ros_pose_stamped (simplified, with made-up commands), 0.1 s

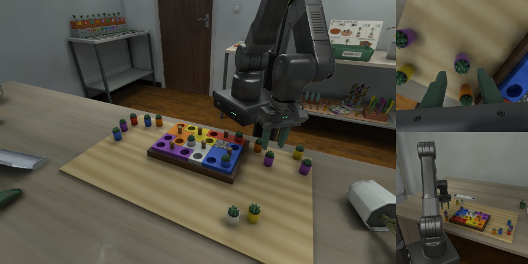R 277 384 92, 0 0 -100, 95 -31 0, 43. Base. Camera 715 707 454, -40 -74 -54, -88 48 0
pose: {position: {x: 0.2774, y: 0.3839, z: 0.0919}, orientation: {x: -0.809, y: -0.588, z: 0.001, w: 0.000}}
gripper: {position: 0.0434}
base: {forward: 0.0000, left: 0.0000, turn_left: 0.000}

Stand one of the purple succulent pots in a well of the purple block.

pose: {position: {x: 0.2778, y: 0.3836, z: 0.0855}, orientation: {x: -0.809, y: -0.588, z: 0.001, w: 0.001}}
base: {forward: 0.0000, left: 0.0001, turn_left: 0.000}
